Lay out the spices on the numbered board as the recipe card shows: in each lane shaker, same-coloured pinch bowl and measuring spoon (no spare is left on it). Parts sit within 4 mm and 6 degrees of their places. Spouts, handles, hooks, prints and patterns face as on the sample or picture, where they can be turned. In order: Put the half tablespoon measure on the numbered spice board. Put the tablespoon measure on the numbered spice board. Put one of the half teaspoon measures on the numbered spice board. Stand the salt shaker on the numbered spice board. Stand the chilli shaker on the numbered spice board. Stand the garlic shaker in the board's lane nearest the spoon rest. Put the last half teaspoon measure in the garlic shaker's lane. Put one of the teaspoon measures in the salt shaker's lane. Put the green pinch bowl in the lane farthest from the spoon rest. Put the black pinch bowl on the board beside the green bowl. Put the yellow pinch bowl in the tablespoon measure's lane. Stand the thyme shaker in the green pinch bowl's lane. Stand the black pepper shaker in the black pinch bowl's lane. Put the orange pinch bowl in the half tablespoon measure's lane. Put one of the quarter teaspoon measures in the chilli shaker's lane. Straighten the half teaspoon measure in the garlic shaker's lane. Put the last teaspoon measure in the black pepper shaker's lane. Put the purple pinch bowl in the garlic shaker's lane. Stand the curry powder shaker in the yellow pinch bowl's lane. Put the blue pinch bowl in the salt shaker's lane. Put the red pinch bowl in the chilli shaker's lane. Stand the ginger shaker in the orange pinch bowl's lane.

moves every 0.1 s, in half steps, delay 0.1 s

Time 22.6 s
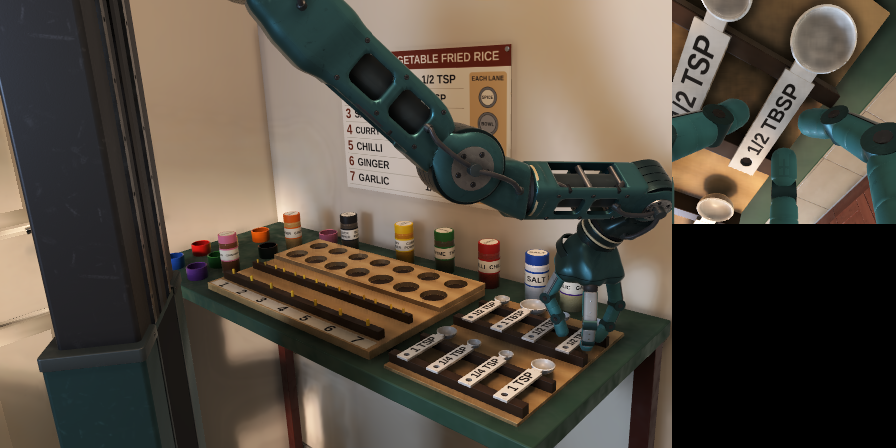C516 R583616459500600499568500427034t500465653i517510653m483510653e532541435

hold
R500500500
hold
Rt500510500
hold
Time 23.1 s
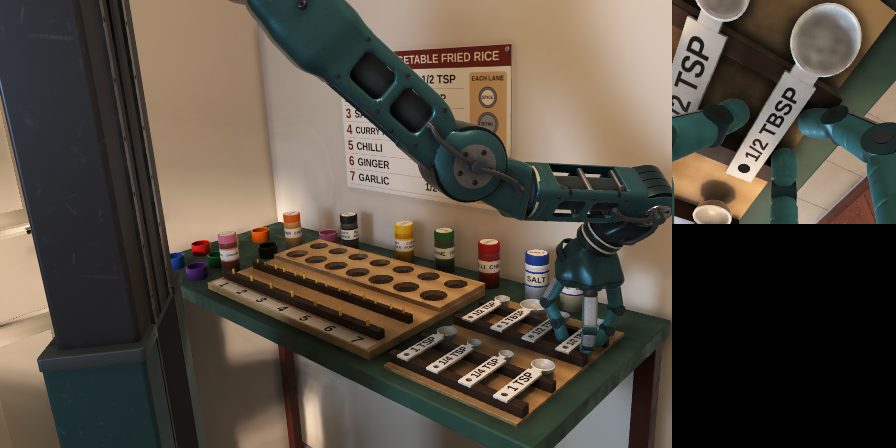C516 R583617458500600499568500427034t500465653i517510653m483510653e533541436

hold
hold
hold
Rt500502500m501500499
Rt500503499m501499498
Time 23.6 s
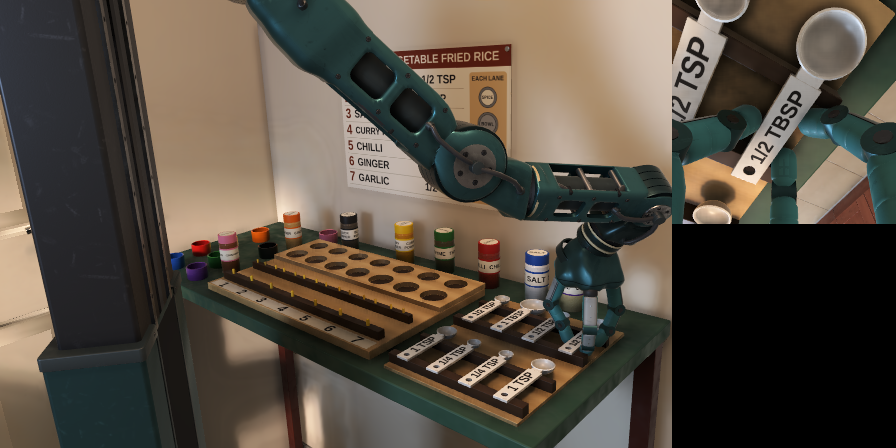C516 R583617458500600499568500427028t500474653i517510653m483510653e533541436

Ri499500499
Rt500503498
Ri499499498
Rm502499500
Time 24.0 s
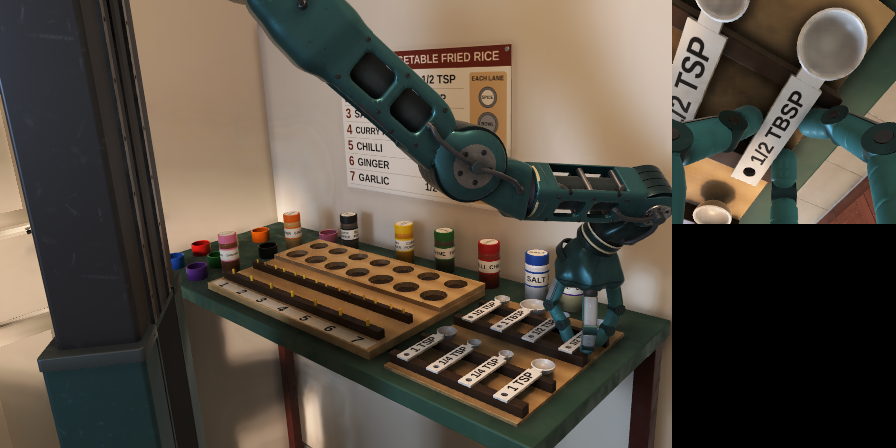C516 R583617458500600499568500427027t500475652i517510652m483510652e533541436

Rt500502499m502499501
Rt500502500i499499500m502499502
R500498500
R498486500
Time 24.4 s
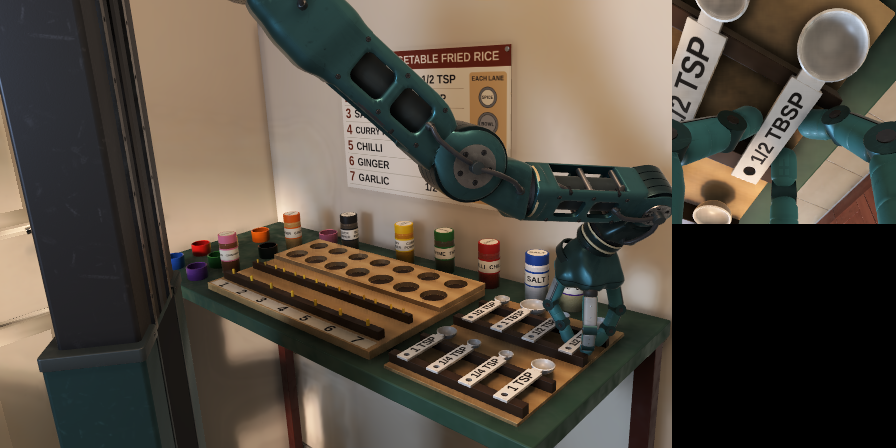C516 R583617458500600499568500427027t500475652i517510651m483510653e533541436

R494472503
R480470514500504498500
R458476525501506496500
R432484540501506496500
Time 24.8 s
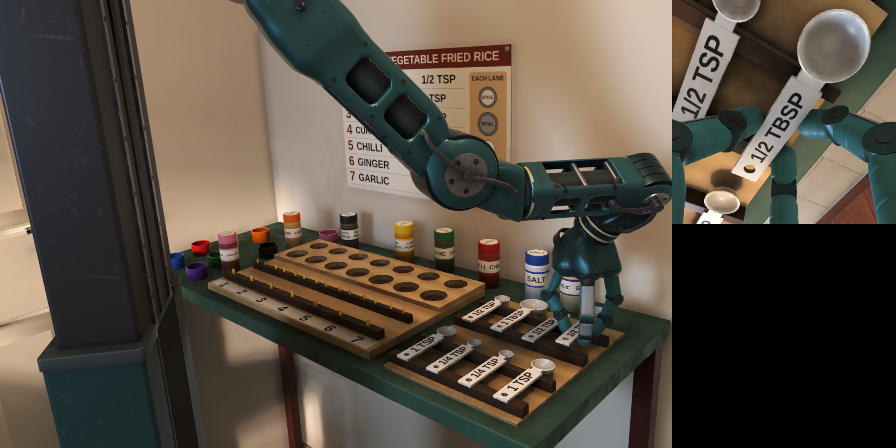C516 R581613460501600499567499426026t500475653i517510652m483510654e528544436

R411490551501508496500
R396492555
R390492552502504500500
R389492550502500502500
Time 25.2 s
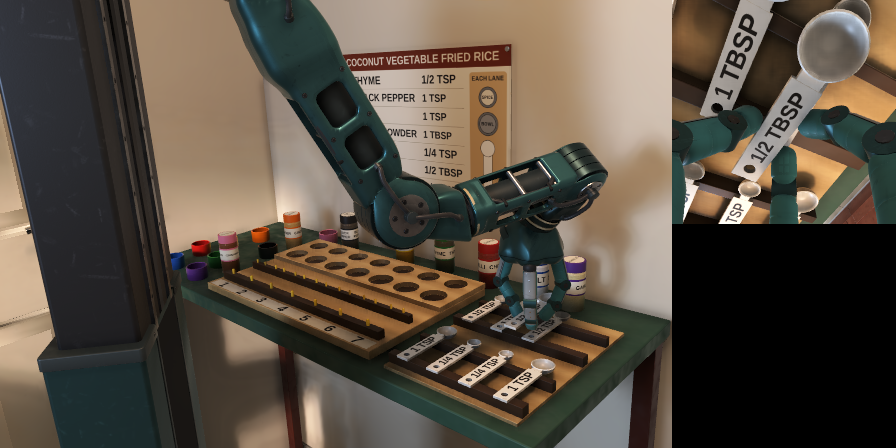C516 R563610470503600499564497423026t500475653i517510652m483510654e509556437

R389490548
R389488548499496504500
R387488548
R389490548501496504500
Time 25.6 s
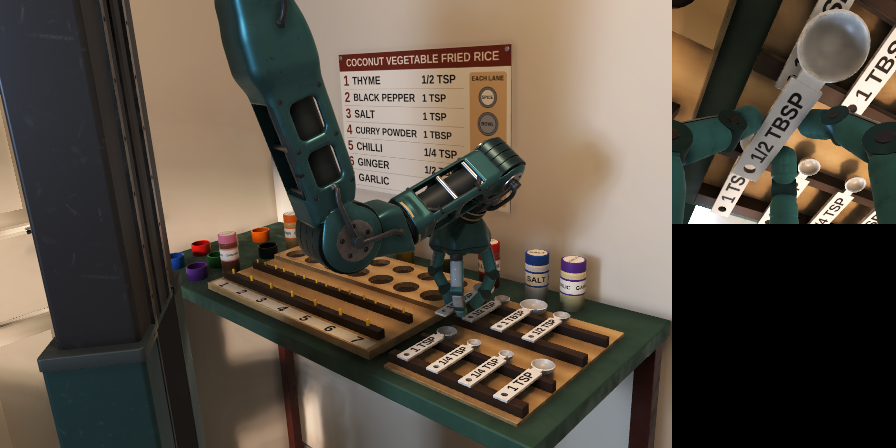C516 R538608481502600499564498423026t500475653i517510652m483510654e492562435

R389492548501496504500
R393494545501496504500
R400500541501496504500
R419508536
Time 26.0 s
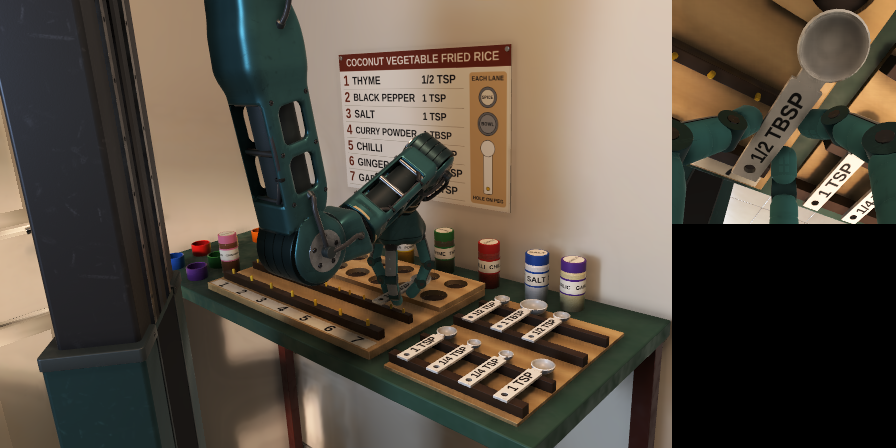C516 R514606491500600499566499425026t500475653i517510652m483510654e481563432

R440518526502498502500
R464526515
R485526508
R496516503
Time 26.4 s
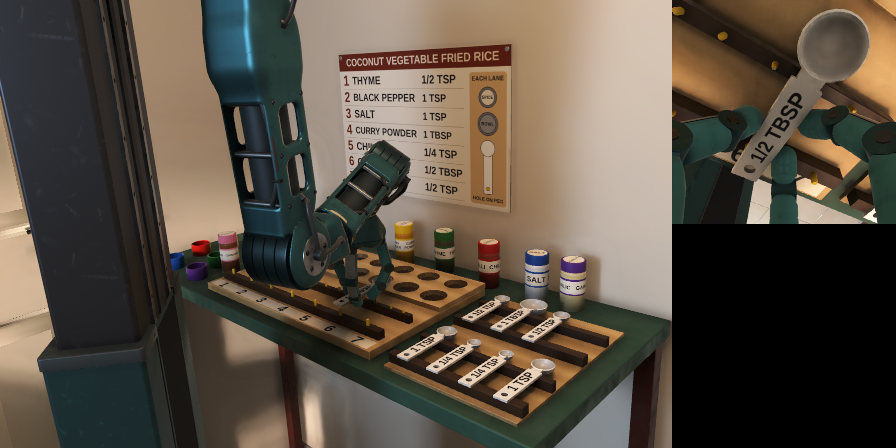C516 R500609497499600500568500426026t500475653i517510652m483510654e477564429

hold
hold
hold
R502496500496498501500
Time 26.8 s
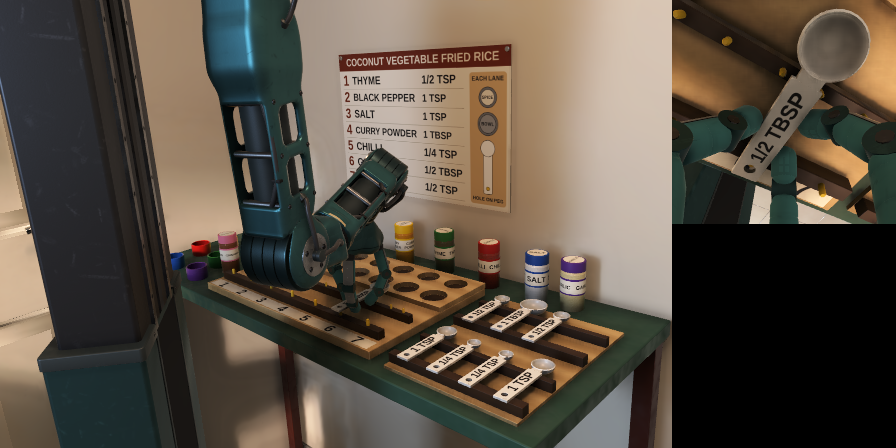C516 R499611497499600500568501426026t500475653i517510652m483510654e477564429

R504494502492498503500
R504496502494500503500
hold
hold
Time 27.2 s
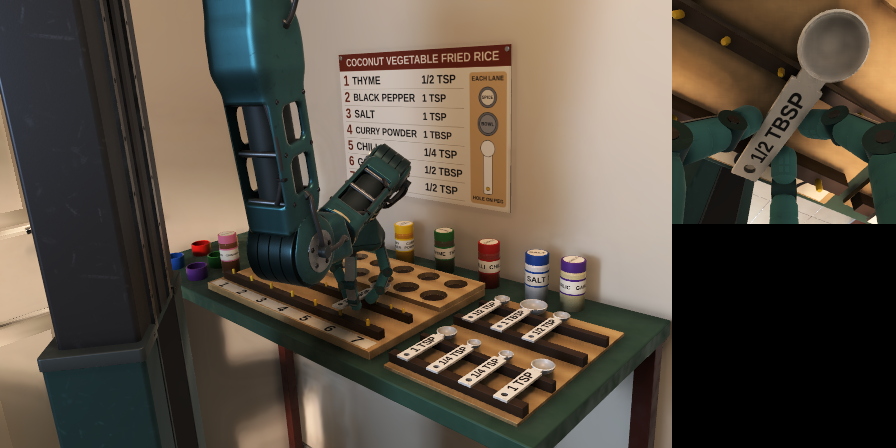C516 R499610497497600496568499427026t500475653i517510652m483510654e478564431

R498498500
R498500500
R500508500
R498514500
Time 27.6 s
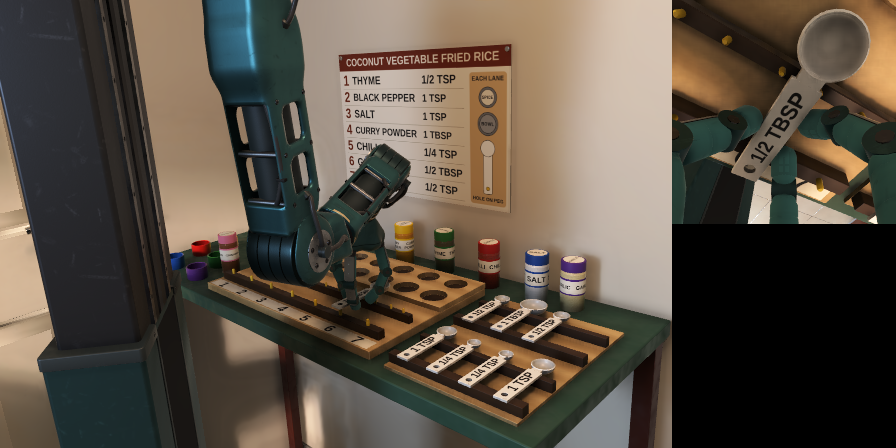C516 R499611497497600496568499427026t500475653i517510652m483510654e478564431

R498516500500498498500
R500516500
R500510500500500500500
hold
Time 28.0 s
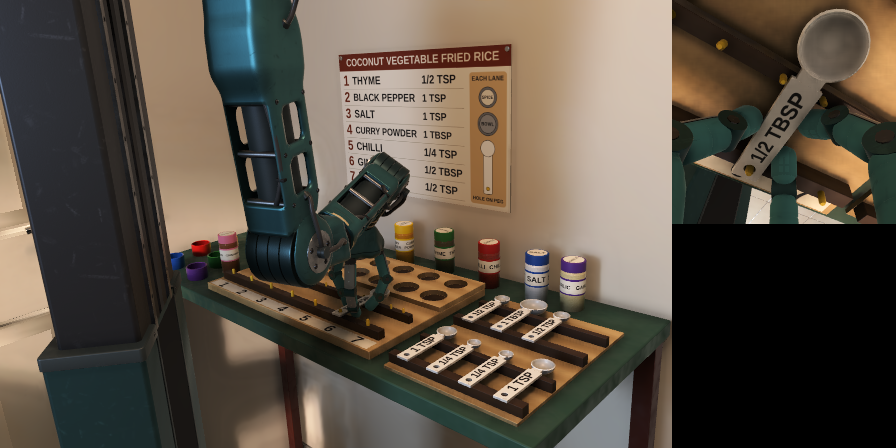C516 R499614497498600496569499427026t500475653i517510652m483510654e478564431

R500500500
hold
Rt500489500i500500501m499500498
Rt500482499m498501497
Rt500483498
Rt500494499m499500499
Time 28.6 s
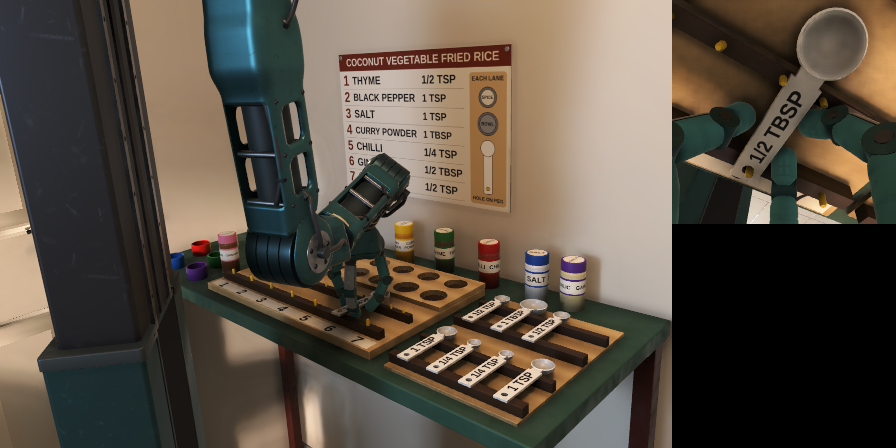C516 R499614497497600496568499427033t500466652i517510653m483510652e478564431

Rt500504501m500500501
Rt500507501
hold
Rt500503500
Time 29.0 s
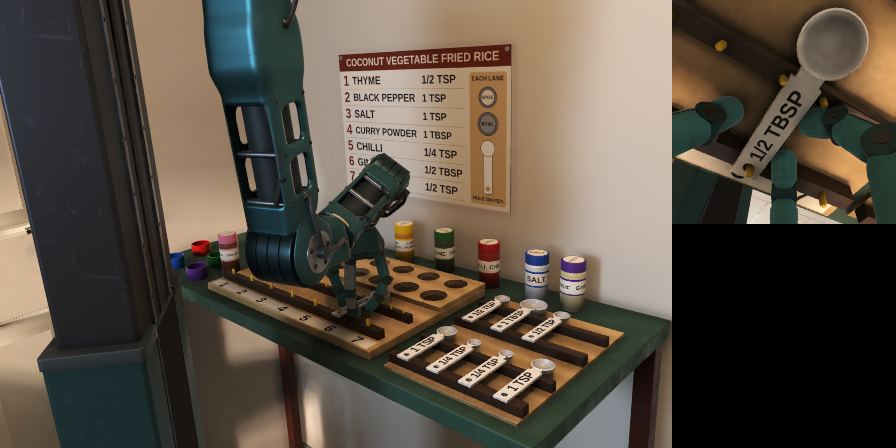C516 R499614497497600496568499427036t500462652i517510653m482510652e478564431

hold
hold
R502500496
R507496493
R511482493
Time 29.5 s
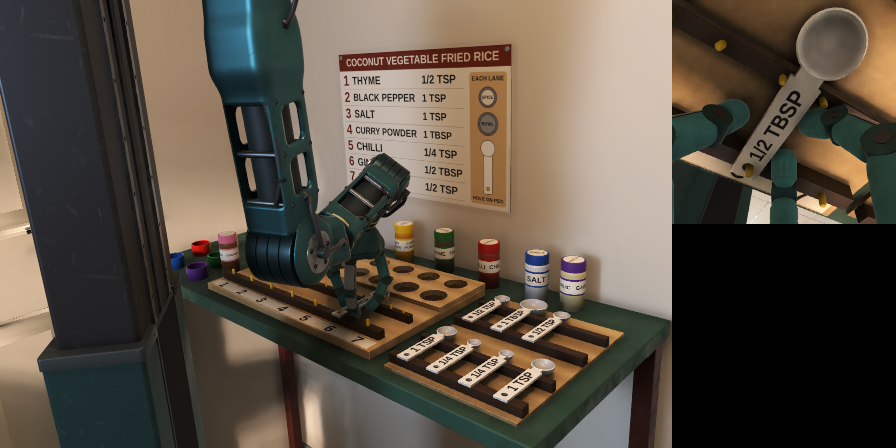C516 R499614497497600496568499427034t500465652i517510653m482510652e478564431

R521468493
R546464488
R573468481500502498500
R600478475502502496500
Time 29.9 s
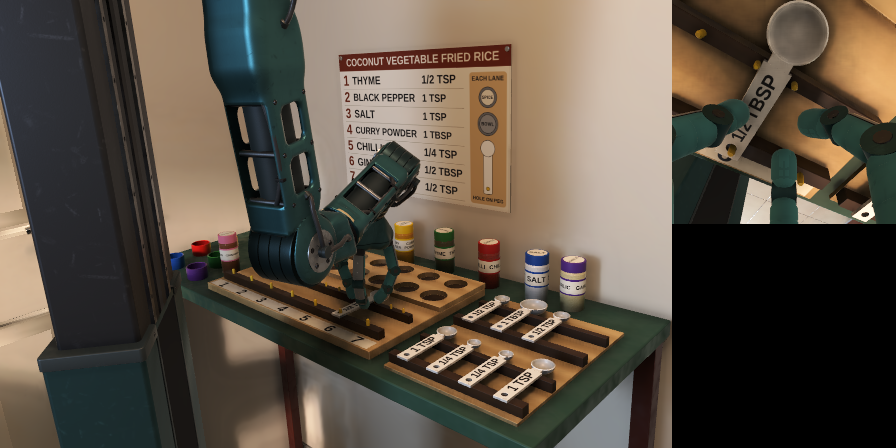C516 R505608495497600496568499427034t500465652i517510653m482510652e480563432

R619490469
R629498466500502498500
R631502467501502496500
R629506466502502496500
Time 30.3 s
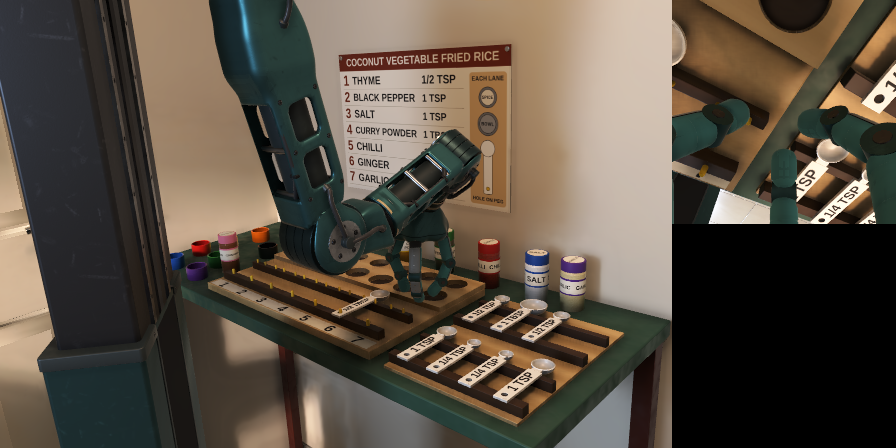C516 R529605489499600498567499426034t500465652i517510653m482510652e490562438

R625510468
R607514470500498498500
R586520475
R555526483500498500500
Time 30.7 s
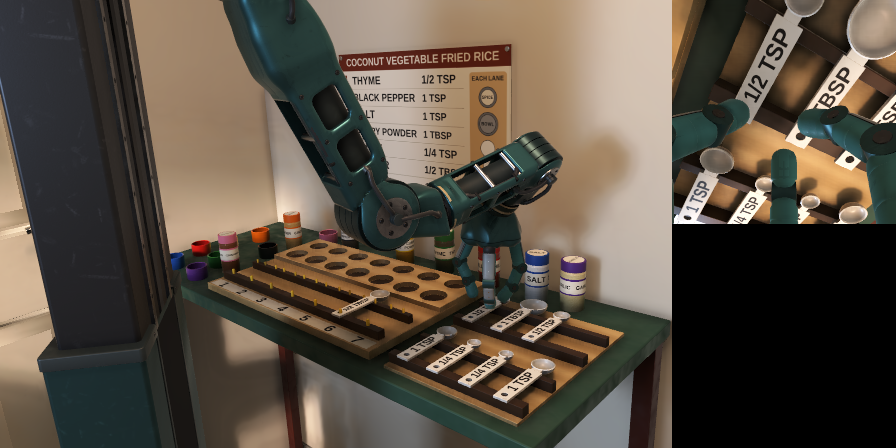C516 R556608482500600500567500426034t500465652i517510653m482510652e508556441

R527526491
R508516497
hold
hold
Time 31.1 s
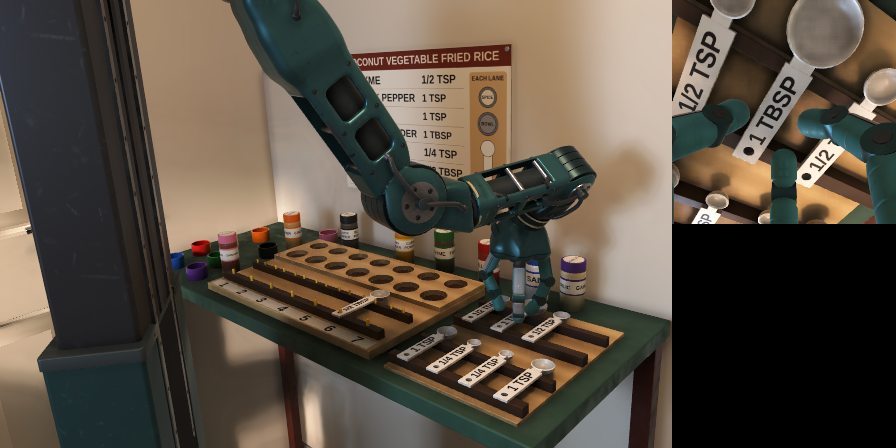C516 R564613479499600500568500427034t500465652i517510653m482510652e515552442

R500510502
R500520502
R500522500
R500518500
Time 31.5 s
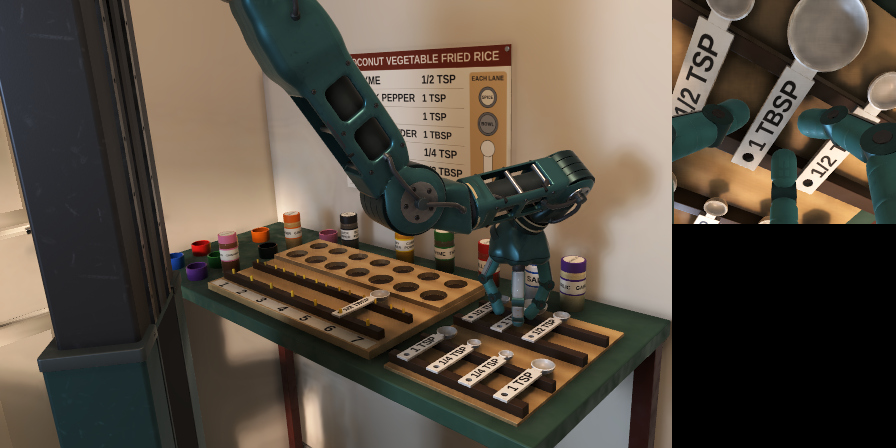C516 R564615479500600500568500426034t500465652i517510653m482510652e515552442

R500510500
hold
R500500500
hold
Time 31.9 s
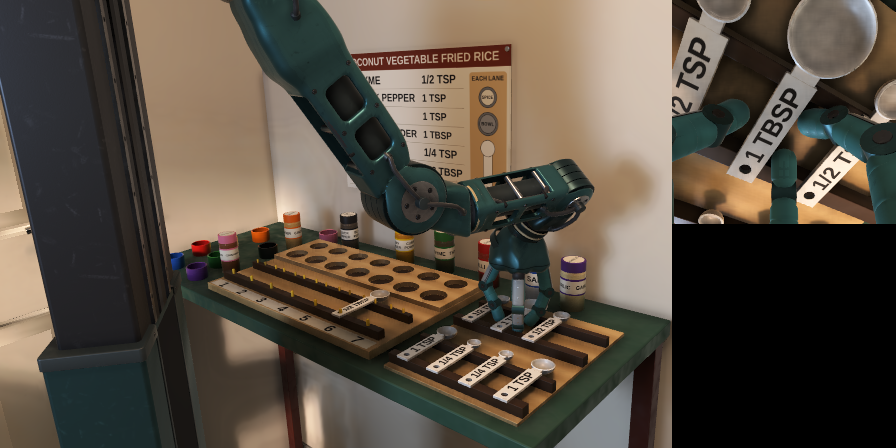C516 R564617479500600500568500427034t500465652i517510653m482510652e515552442

Rt500510500
hold
hold
Rt500502500
Rt500501500m501499500
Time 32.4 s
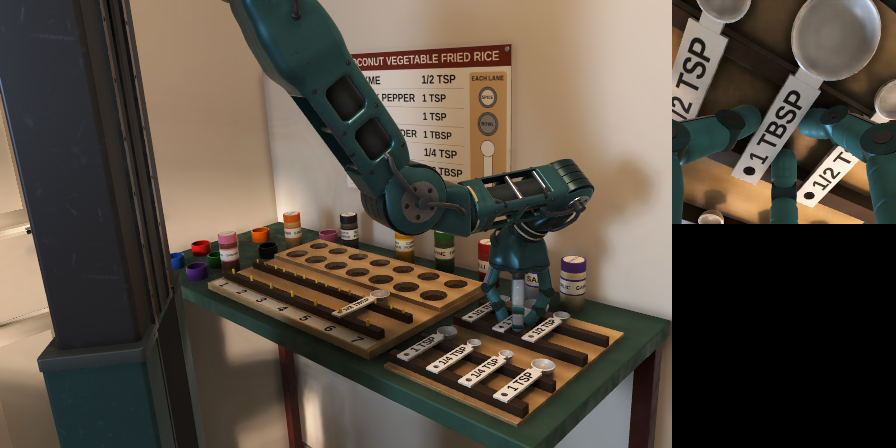C516 R564617479500600500568500427028t500474652i517510653m482510652e515552442

Rt500502500i500500499
Rt500503500m502499500
Rm502499500
Rt500503499m503499500
hold
Ri499499500
Rt500502498m502499499
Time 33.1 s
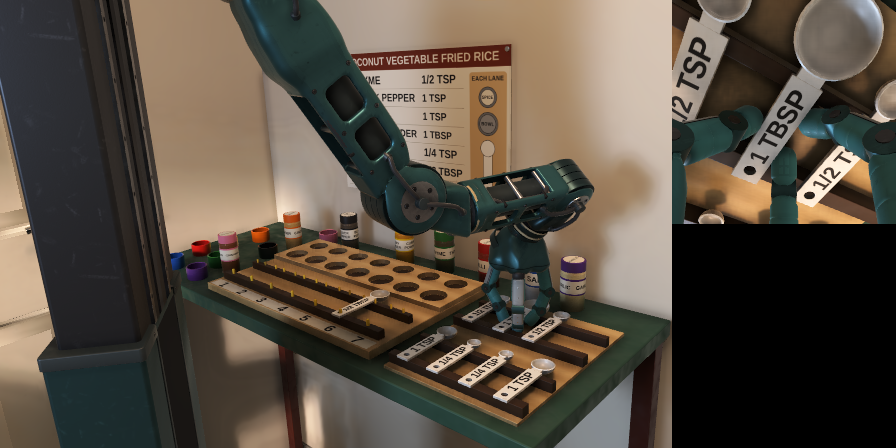C516 R564617479500600500568500427027t500475653i518510652m483510653e515552442

Ri498499501m501499498
R500498500
R498484502
R494470503
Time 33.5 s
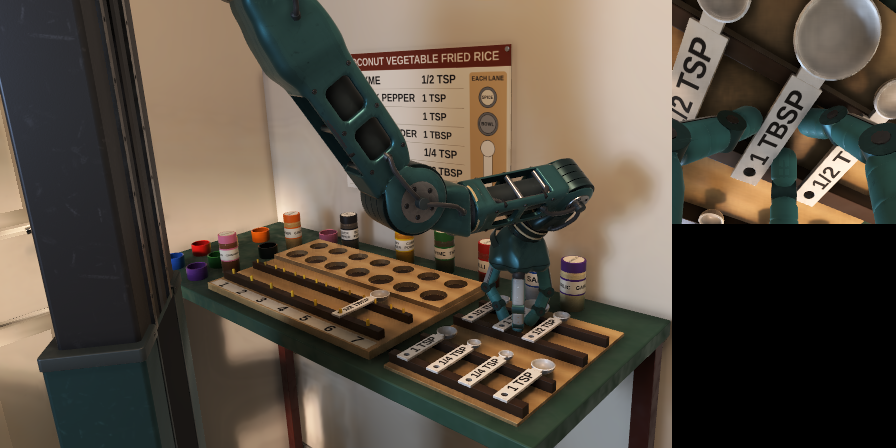C516 R564617479500600500568500427026t500475652i517510653m483510652e515552442

R474464511
R453466522
R425474537
R401480548
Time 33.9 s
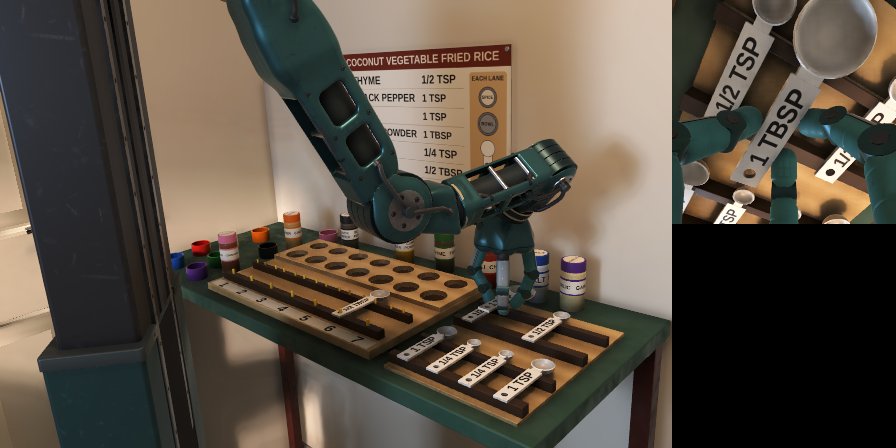C516 R557609483500600500568500426026t500475652i517510654m483510652e510555442

R388486552
R386488554
R386492556
R388494554
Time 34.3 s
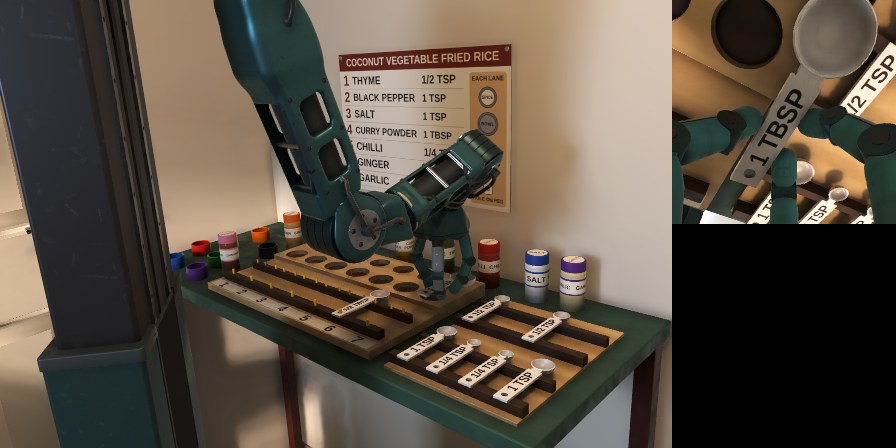C516 R532606494500600499568499427026t500475652i517510654m483510652e495560441

R388494554
R386494556
R386496556
R388496556
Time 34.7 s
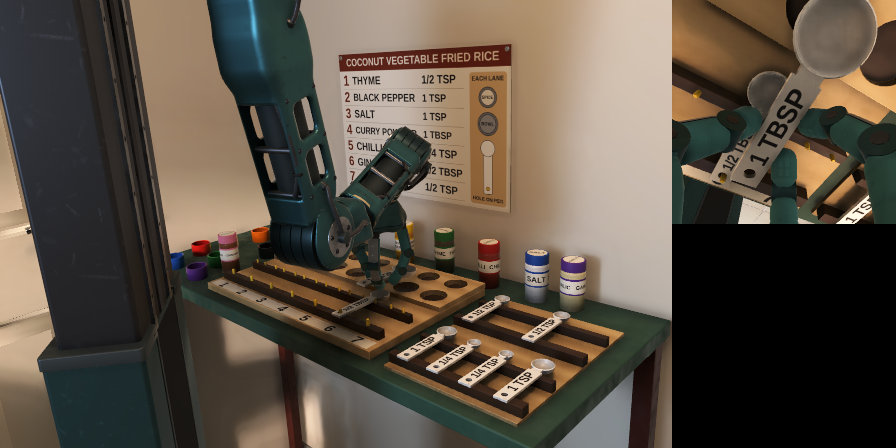C516 R507605507500600499568499427026t500475652i517510654m483510652e485562440

R390500552
R397504549
R416512542
R437520532
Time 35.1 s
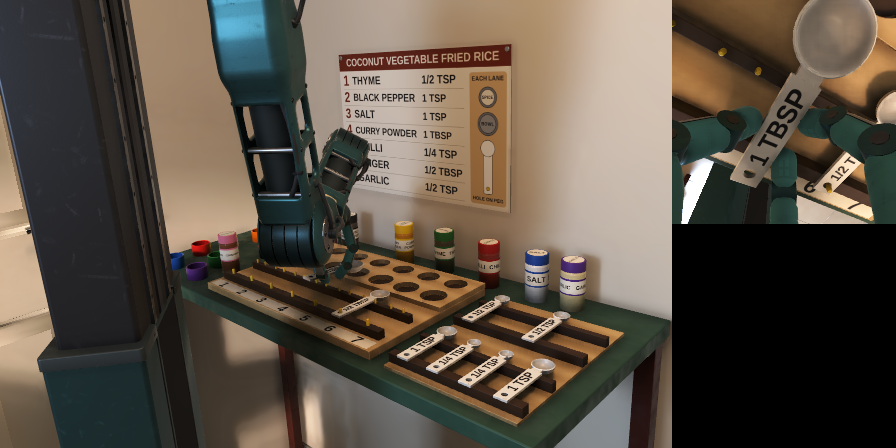C516 R484605518500600499568499427026t500475652i517510654m483510652e480562442

R463526521
R483526510
R496516503
R500506500
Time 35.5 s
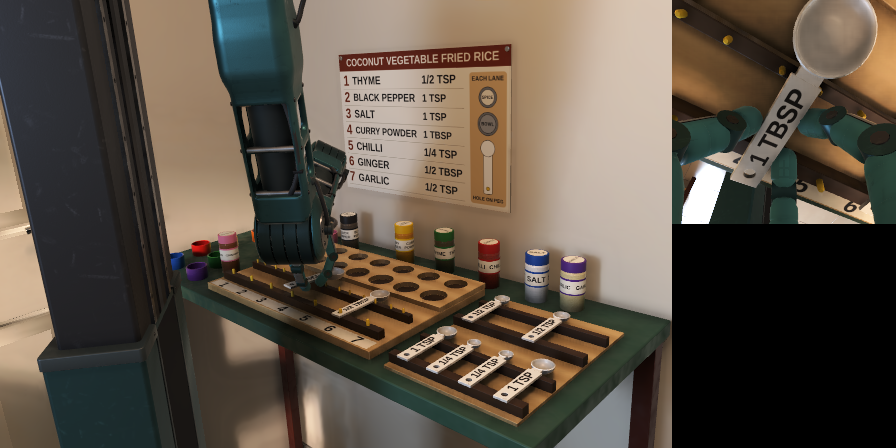C516 R476611521500600499568499426026t500475652i517510654m483510652e478562444

hold
hold
R500502500501500492500
R498504500502500484500
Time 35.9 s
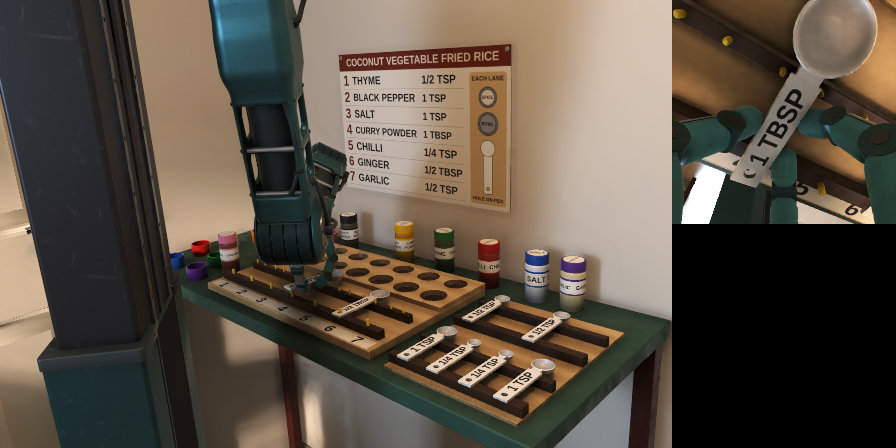C516 R477611521501600500568500426026t500475652i517510654m483510652e478562444

R498508500502500486500
R500512498
R500514498
R500514500
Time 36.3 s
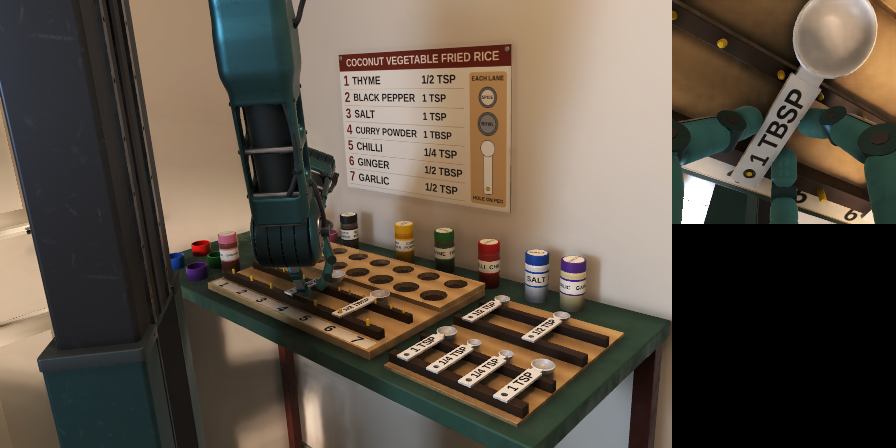C516 R477613521508600501568495426026t500475652i517510654m483510652e477562443

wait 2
R500500500
hold
Rt500490500i500500498m499500501
Rt500484500i501500497m499501502
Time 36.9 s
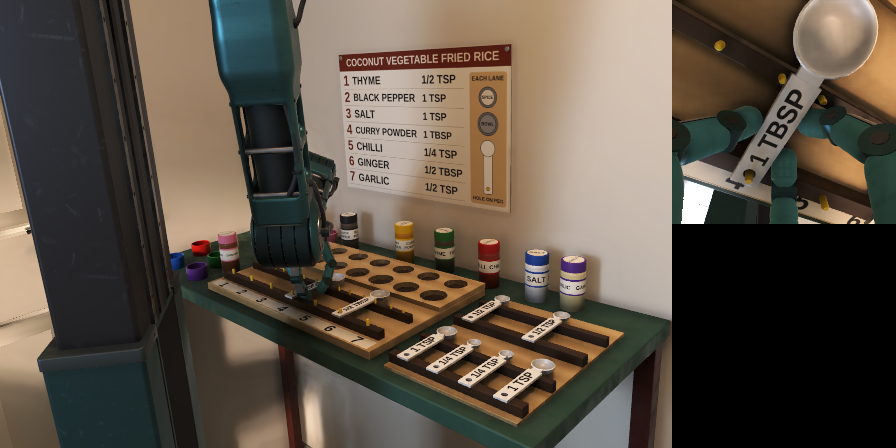C516 R477614521508600501568495426026t500475652i517510654m483510652e477562443

Rt500482499
Rt500496500i501501500
Rt500505500
Rt500509500
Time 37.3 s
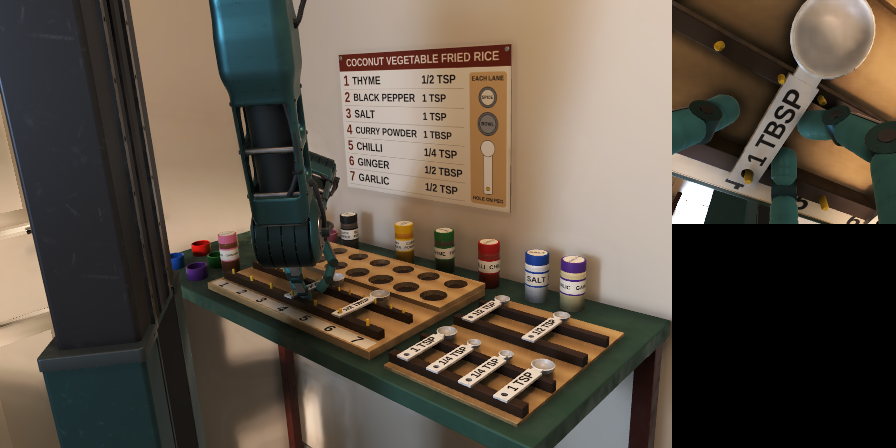C516 R477614521508600501568495426038t500458651i517510651m483510653e477562443

Rt500506500m498501499
Ri499500501
Rm498501499
hold
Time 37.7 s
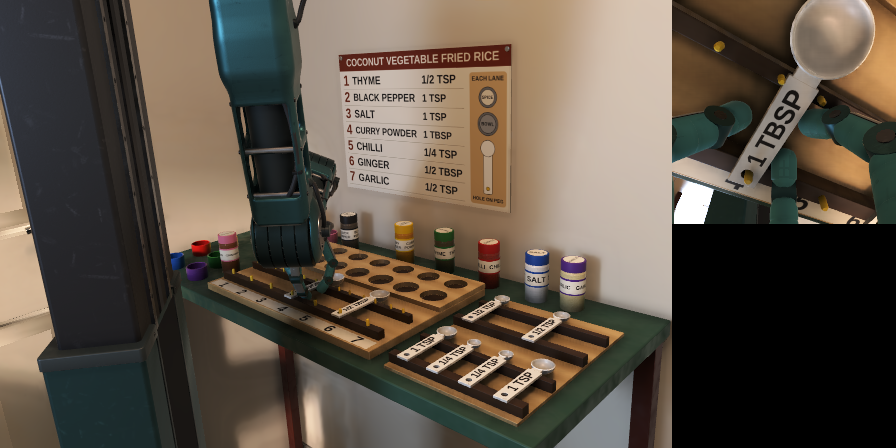C516 R477615521508600501568495426032t500467651i517510653m482510652e477562443

hold
R502500496m500500501
R507498493m500500502
R509484491m501500502
R515470492
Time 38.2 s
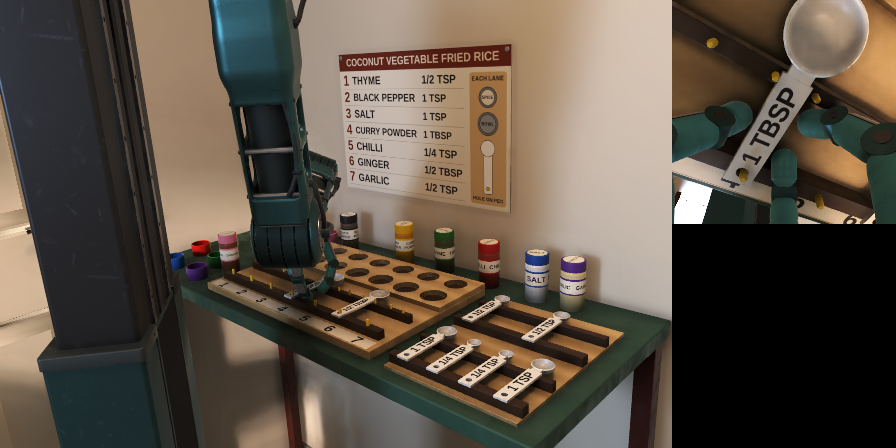C516 R478614520508600501568495426032t500467652i517510653m482510653e477562442

R534466486t500499501m501500500
R555468477m500500499
R581476466500500502500t500498501m500500499
R600484459499500504500
